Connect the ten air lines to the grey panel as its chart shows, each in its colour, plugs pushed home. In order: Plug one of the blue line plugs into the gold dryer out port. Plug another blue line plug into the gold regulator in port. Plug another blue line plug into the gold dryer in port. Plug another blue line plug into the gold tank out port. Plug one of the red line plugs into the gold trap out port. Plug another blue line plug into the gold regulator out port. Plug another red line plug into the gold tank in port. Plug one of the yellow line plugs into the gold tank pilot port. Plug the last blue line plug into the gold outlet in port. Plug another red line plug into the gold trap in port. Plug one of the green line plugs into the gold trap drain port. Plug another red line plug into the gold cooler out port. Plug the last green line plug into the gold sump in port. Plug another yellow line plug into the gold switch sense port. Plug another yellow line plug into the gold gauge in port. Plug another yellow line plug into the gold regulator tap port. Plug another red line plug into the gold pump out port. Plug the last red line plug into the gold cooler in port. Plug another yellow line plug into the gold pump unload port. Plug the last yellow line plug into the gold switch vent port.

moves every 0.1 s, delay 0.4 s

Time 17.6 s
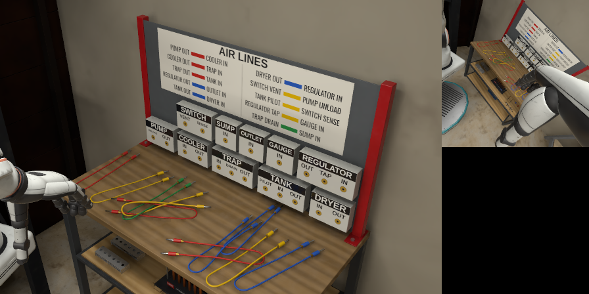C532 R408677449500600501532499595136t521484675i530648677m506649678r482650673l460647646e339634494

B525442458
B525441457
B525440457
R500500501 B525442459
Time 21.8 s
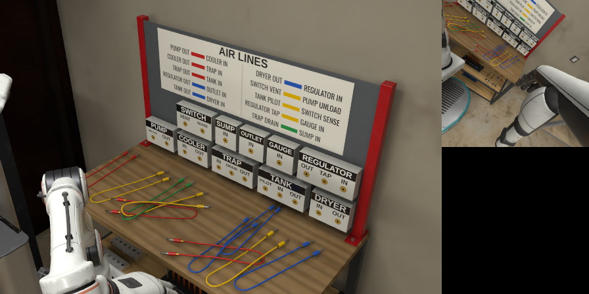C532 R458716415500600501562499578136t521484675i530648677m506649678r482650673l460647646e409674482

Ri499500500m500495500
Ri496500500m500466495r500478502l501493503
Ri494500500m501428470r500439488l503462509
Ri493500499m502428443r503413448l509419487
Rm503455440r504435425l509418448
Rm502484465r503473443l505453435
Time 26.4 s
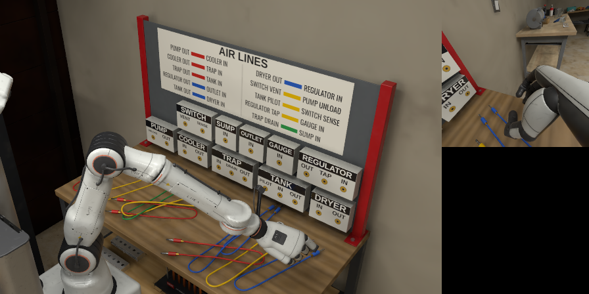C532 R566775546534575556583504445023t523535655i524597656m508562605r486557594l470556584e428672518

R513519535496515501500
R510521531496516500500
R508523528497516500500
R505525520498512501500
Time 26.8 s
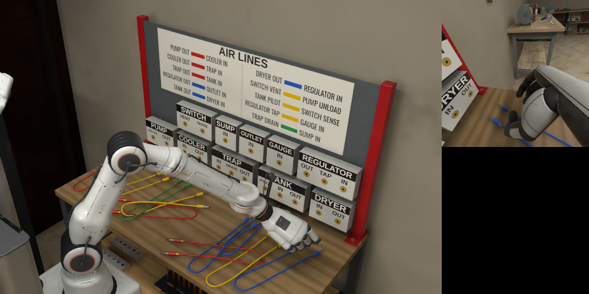C532 R574783563540580545571504430023t523535655i524597656m508562605r486557594l470556584e439677528

R503527511498506501500
R502518504
R500506501500500500500
hold
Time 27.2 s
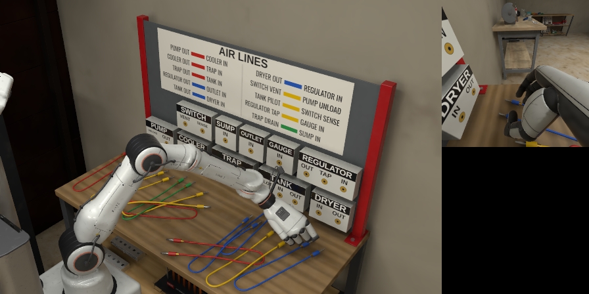C532 R579793576547583530553501415023t523535655i524597656m508562605r486557594l470556584e450688542

R499499500
R499500500500499500500t500502500i500499500
R499505497500497500500t501505500i501495500
R500512492500495500500
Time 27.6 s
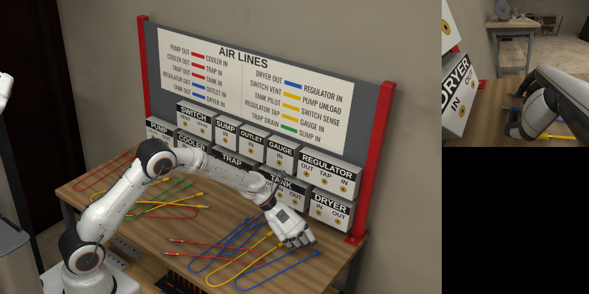C532 R580801579548584526548500412023t523535655i524597656m508562605r486557594l470556584e454694547

R500516492500495500500t501504500i501495500
R499516495500497500500i500497500
R499514499t500502500
R499512500t500502500
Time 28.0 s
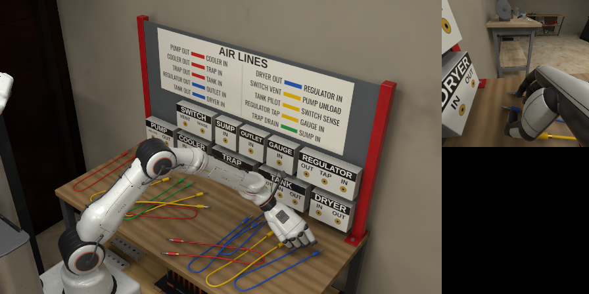C532 R580802579547584527549500413020t524537655i524596656m508562605r486557594l470556584e454694546

R499507500t500501499i500496499m500500499r500500499
Rt500506497i501492497m500500496r500500496l500500497
Rt501510496i502489496m501500495l501501496
Rt500499501i499504502m500500502r500500501l500500501
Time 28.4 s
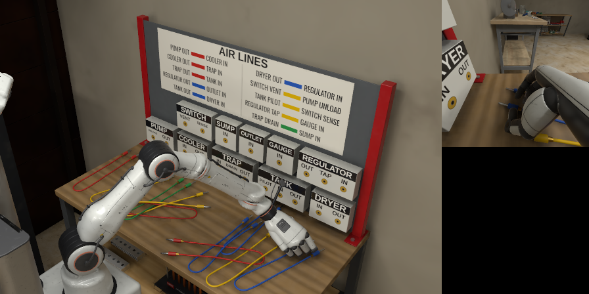C532 R580809577545584529554500416014t525541655i525591656m508562605r486557594l470556584e457696546

Rm500500503l500500502
hold
Rm500501502l501499501
R498497499
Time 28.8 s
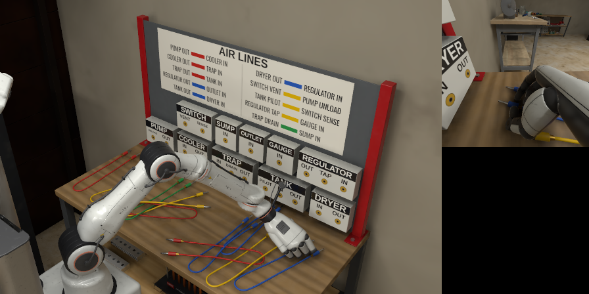C532 R580811577546584528554499416007t525545653i526585654m509561602r486557592l470556583e457697546

hold
hold
hold
Rt500505500i500496500
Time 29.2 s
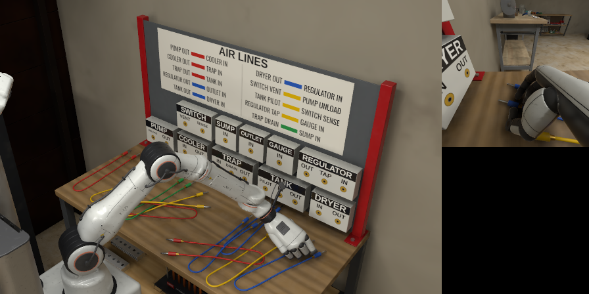C532 R580812577546584529553500416012t524543655i525591657m509561604r486557594l469556584e457697546

Rt500507500i501495500
Ri501494500
Ri501494500
Ri500494500
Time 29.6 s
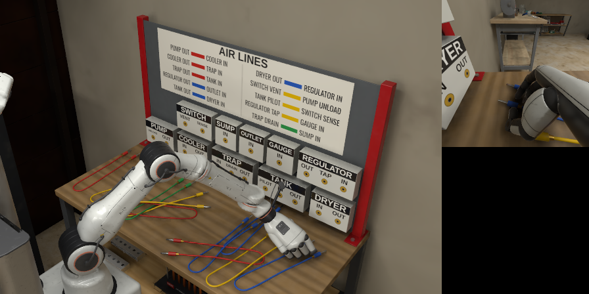C532 R580811577546584529553500416013t524543655i525591657m509562605r486557594l470555584e457696546

Rt500501500i500494500
Rt500502500i501494499
Rt500503500i501494499
Rt500501499i500497498
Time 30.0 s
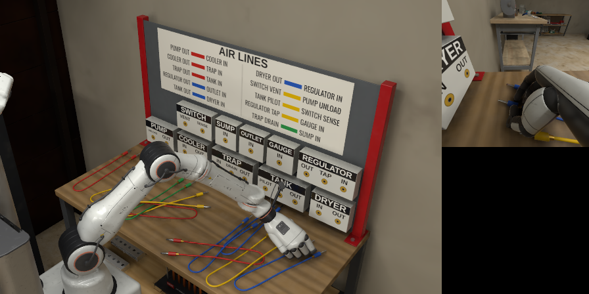C532 R580811577546584529553500416003t525549655i526585657m509562605r486557594l470555584e457696546

Rt501506496i501494496m500500496r500501497l500501497
Rt501510494i502490494m500499495r500500496l501500496
Rt501507497i501494497r500500496l501501496
Rm500500495r500500496l501501496
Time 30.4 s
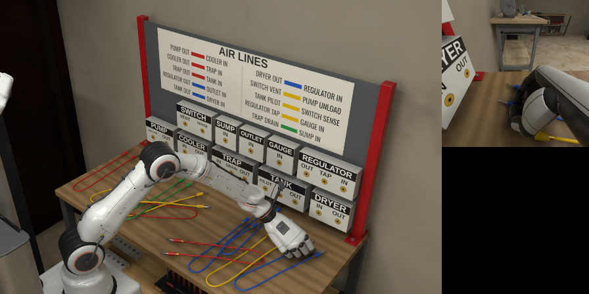C532 R580811577546584529553500416000t524550655i526579657m509562605r486557594l470555584e457696546

Rm500500495r500500496
Rr500501496l500501497
Rm500500496r500501496l500501497
Rm500500496r500501496l500501497
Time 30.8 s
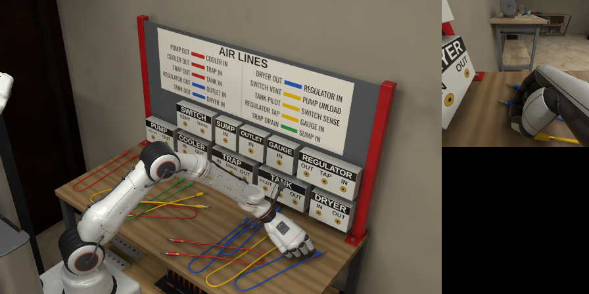C532 R580811577546584529553500416000t525550654i526579657m509561601r486557590l470556581e457696546

hold
Rm500501496r499501496l500501497
hold
hold
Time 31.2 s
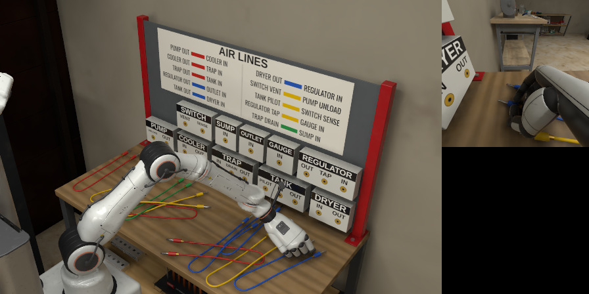C532 R580811577546584529553500416000t525550654i526579657m509562596r486558585l470557577e457696546

R500490500501500499500m500502498r500502499l500501499
R500479500501500498500
R499465500502500497500m500501499r500502499
R497455499503501495500
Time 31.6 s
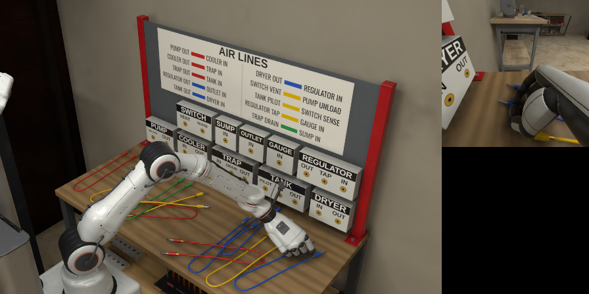C532 R580811577546584529553500416000t525550654i526579657m509562591r486558581l469559574e457696546

R491447493506503495500
R485444488510505496500
R480442482514509496500t501509496i501492496
R475443479517512496500t502510495i502491495
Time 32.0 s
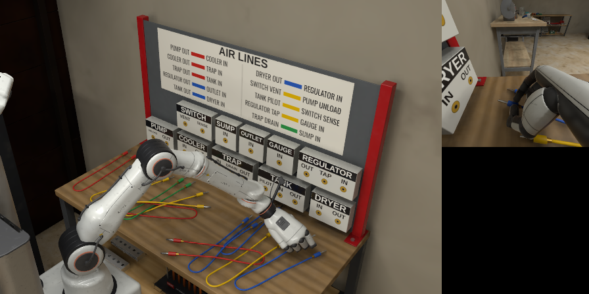C532 R580803577548582530553500416000t525550654i526579657m509564589r486560580l469560572e454692544

R472446478520514496500t501512494i502490494
R471447478522514496500t502513493i503488493
R470448479522513496500t502515493i503487492
R470447479521513496500
